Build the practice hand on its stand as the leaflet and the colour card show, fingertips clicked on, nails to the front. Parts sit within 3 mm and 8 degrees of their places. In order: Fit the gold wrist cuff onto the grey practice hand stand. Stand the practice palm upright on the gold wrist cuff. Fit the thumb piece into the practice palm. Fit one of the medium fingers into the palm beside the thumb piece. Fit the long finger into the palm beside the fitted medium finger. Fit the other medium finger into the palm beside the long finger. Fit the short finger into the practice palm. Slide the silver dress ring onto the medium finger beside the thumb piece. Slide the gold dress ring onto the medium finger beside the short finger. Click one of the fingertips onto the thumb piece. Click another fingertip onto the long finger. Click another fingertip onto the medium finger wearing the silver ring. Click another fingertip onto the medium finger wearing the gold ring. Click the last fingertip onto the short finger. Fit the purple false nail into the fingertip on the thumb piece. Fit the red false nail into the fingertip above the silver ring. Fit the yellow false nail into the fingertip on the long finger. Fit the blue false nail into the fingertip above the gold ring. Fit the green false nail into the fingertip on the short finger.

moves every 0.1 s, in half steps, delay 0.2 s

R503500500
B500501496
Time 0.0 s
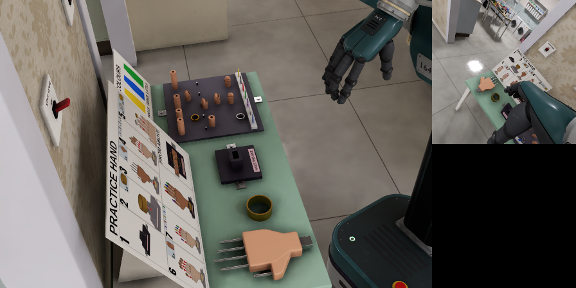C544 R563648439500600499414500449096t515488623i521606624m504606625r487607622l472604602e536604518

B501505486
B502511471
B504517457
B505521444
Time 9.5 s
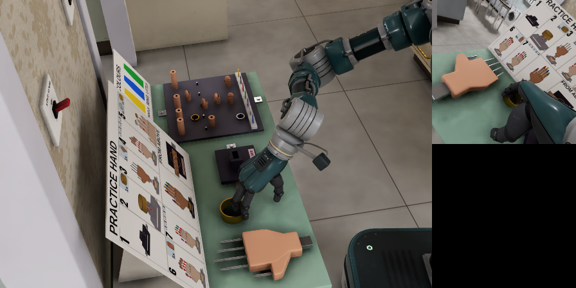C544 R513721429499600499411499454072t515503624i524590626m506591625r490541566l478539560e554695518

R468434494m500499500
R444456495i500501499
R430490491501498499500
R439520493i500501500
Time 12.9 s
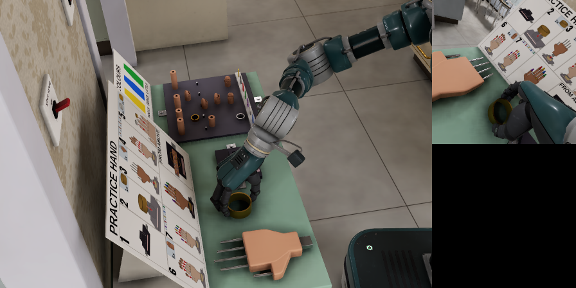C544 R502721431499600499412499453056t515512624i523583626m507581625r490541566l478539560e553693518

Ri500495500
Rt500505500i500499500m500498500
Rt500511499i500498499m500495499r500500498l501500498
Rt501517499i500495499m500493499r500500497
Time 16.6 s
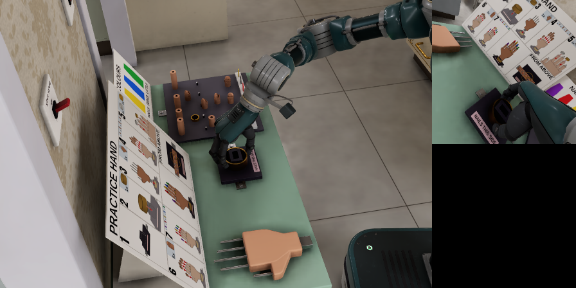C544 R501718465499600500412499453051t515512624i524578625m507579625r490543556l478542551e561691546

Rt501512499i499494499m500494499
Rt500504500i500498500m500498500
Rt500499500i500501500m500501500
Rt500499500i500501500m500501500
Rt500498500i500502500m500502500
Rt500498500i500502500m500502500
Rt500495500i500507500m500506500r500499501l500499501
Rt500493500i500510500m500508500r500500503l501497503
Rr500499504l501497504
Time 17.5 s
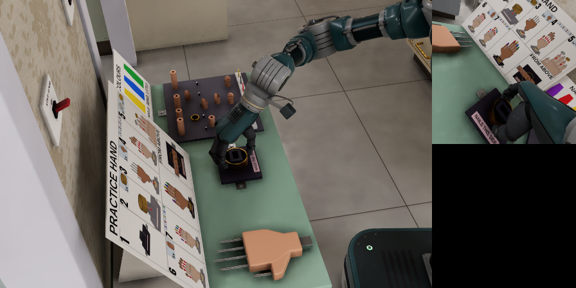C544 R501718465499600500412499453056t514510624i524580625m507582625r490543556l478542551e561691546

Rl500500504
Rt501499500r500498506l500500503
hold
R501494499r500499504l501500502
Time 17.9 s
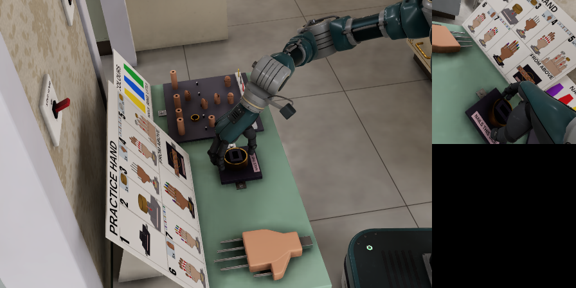C544 R501718465499600500412499453072t514503624i524590625m507589625r490542560l478539555e561691546

R502470496500498500500m499501500r500500502
R505448487499494499500l501500502
R511452468496482496500r500500501
R519474447495472491500
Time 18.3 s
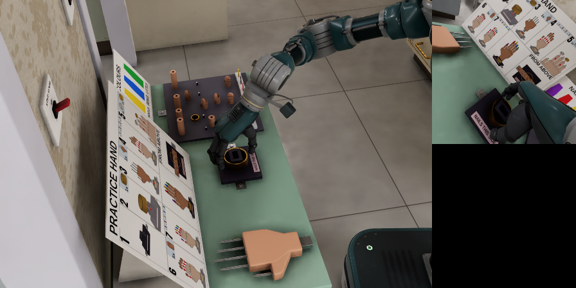C544 R501716465499600500412499453072t515503624i524590625m507590625r490540565l478540557e561691546

R523490436495466488500l500500501
R523498433493464487500
R523500436493464487500
R523500436493464487500
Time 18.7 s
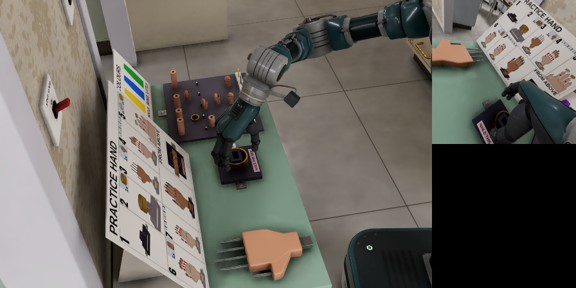C544 R503709457503600497419501441073t515503624i524590625m506590625r490540566l479540558e557688541

R524500434495464488500l501499501
R524500434495464488500
R524500434493464487500
R524500434493466487500
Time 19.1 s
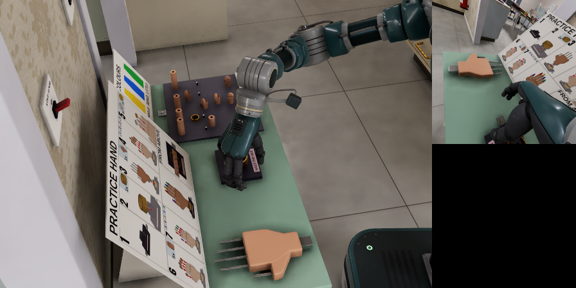C544 R509709442515599495440505420073t515503624i524590625m506590625r490540566l478539559e553688531

R524500434493466487500
R524500434495464488500
R523500433495464488500
R525500433493464487500e490482427
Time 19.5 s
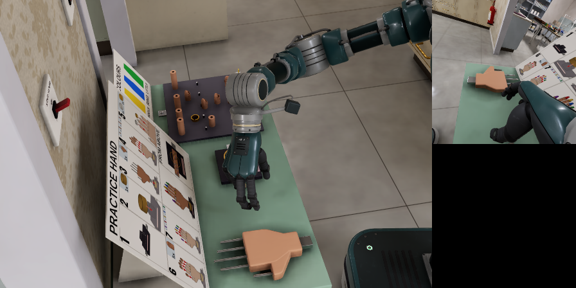C544 R514710429525597496462506408073t515503624i524590625m506590625r490540566l479539560e550687519

R525500433493464487500e489468429
R524500434495466488500e490456430
R523500436495466488500e493448422
R522504439493468490500e499452419
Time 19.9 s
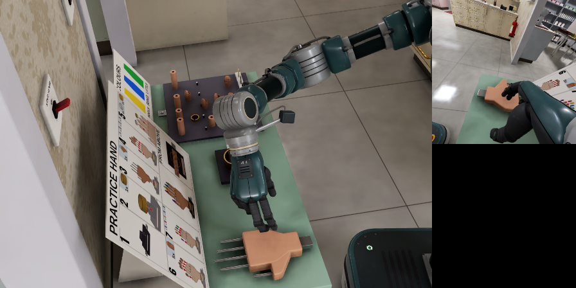C544 R518710415534594500488504401073t515503624i524590625m506590625r490540566l479539560e548683504

R525516456495476491500e505474438
R525528474496486496500e503492465
R516522491499494499500
hold
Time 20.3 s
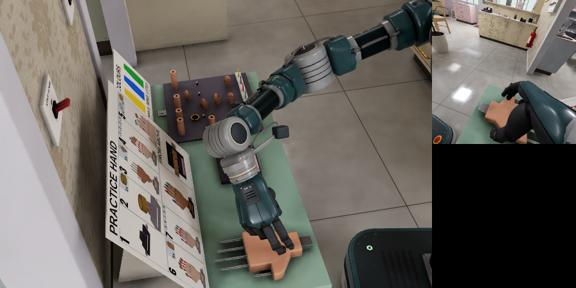C544 R523711403541591505511500401073t515503624i524590625m506590625r490540566l479539560e547674489

R503500500500500500500
hold
R504502502
R510514505e498502510
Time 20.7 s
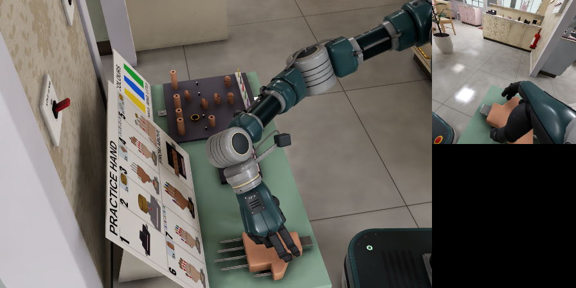C544 R525714402542591505514500401073t515503624i524590625m506590625r490540566l479539560e548674487

R514528506e498502518
R517534506e496504517
R517532504e498504513
R513518502e498500507
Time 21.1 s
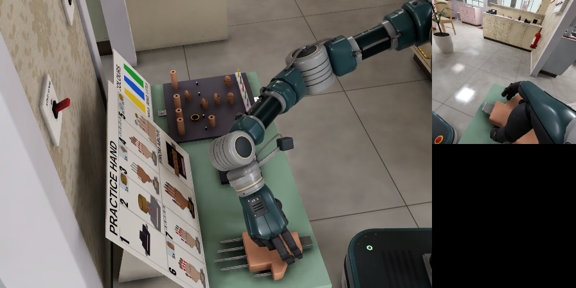C544 R527718403542591505514500401073t515503624i524590625m506590625r490540566l479539560e547675489

R506506500
hold
hold
Rt500506500i500495500m500495500
hold
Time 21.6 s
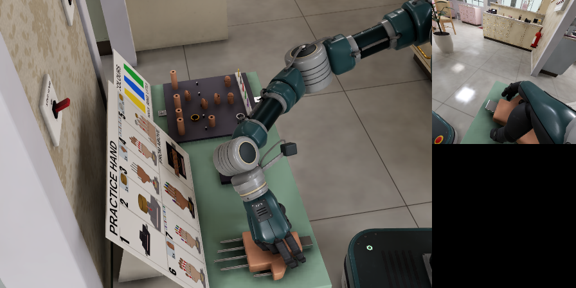C544 R528721403542591505514500401073t515503624i524590625m506590625r490540566l479539560e547675491

Ri500495500m500495500
Rt500505500i500495500m500495500
Rt500505500i500495500m500495500
Rt500505500i500495500m500495500
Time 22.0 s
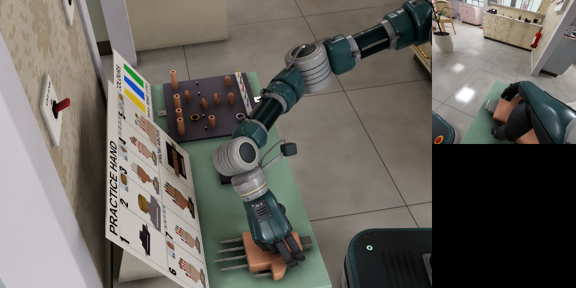C544 R528721403542591505514500401063t515508624i524585625m506586625r490540566l479539560e547675491

Rt500504500i500495500m500495500
Rt500504500i500495500m500495500
Rt500504500i500495500m501495500
Rt500504500i500499500m501500500
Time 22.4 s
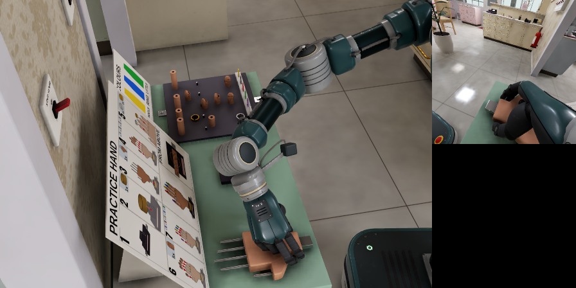C544 R528721403542591505514500401051t515513624i524579625m506580625r490540566l479539560e547675491

Rt500510499i499496499m500496499r500500499l500501499
Rt501521496i499490498m499491497r500500497l500500497
Rt502530493i499485497m499485496l501500497
Rr500500497l501500497
R500484503499500501500t502530492i499483497m500484496r500500497l501501497e495486507
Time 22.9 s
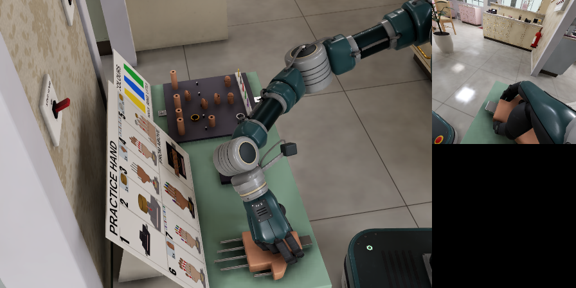C544 R528721403542591505514500401045t515517624i524577625m506577625r490540564l479539558e547675491

R500456508498500504500e488460522
R496444520498500515500i498484497r500500497l500500498
R493456536496502528500t503530492r500501497l500500498
R487474550494502535500e489484583
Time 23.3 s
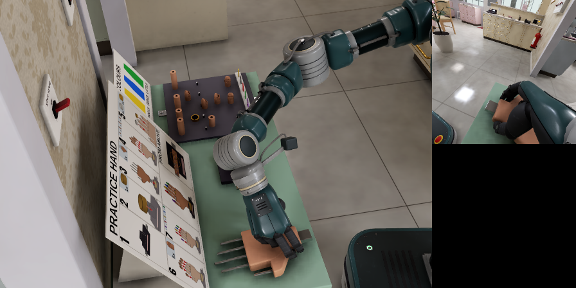C544 R528718404541591505514499401044t515517624i524576625m507576626r490540561l479540555e546672493

R483480556494500538500r500501497l500501498e496490588
R484482553493500539500e498484581
R488484552493500539500
R488486552493502539500t503530492r500501499l500501499
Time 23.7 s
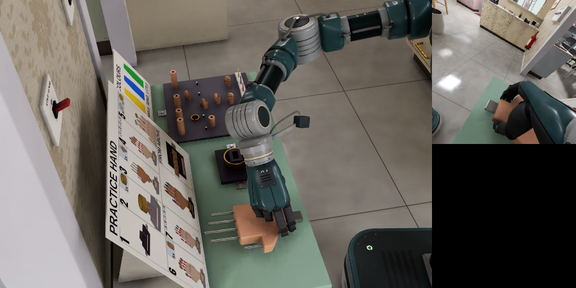C544 R524711414516599501513499401044t515517624i523576625m506576626r490541558l479540552e543666509

R486486553494502538500
R485486552496500539500
R485488552496500539500r499501499
R487488550494500541500
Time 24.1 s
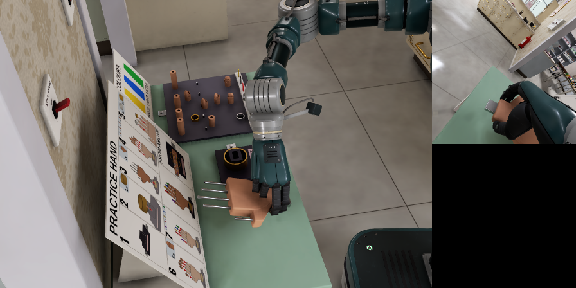C544 R520708425488599497512498401044t516517624i523576625m506576626r490542556l478541551e544662525

R485488552493502539500
R487488550494500538500
R487488550494500538500
R487490550496502539500
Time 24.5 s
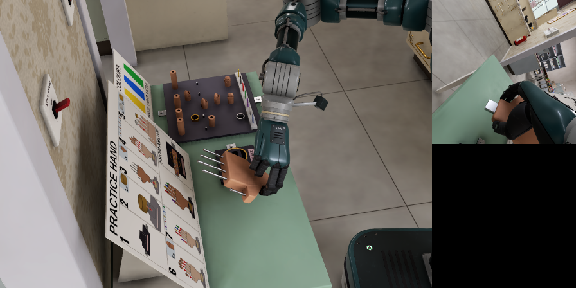C544 R516706434464593493512497401044t517517624i523576625m506576626r489543556l478542551e548660539

R485490552496502539500
R484490550496500539500
R484492550493500539500
R485492549493502539500
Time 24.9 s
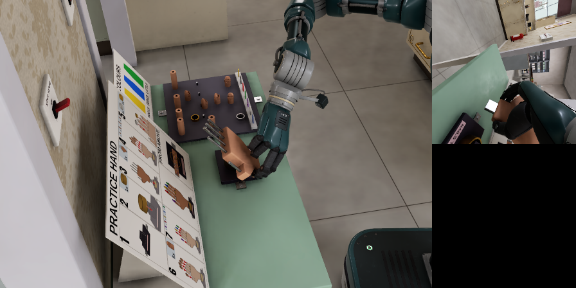C544 R511704447437577490512497401044t517517624i523576625m506576626r489543556l478542551e555662552

R485492549494502541500t500530492i499484497
R482492549496502539500
R481492550494502538500
R485502543496500534500
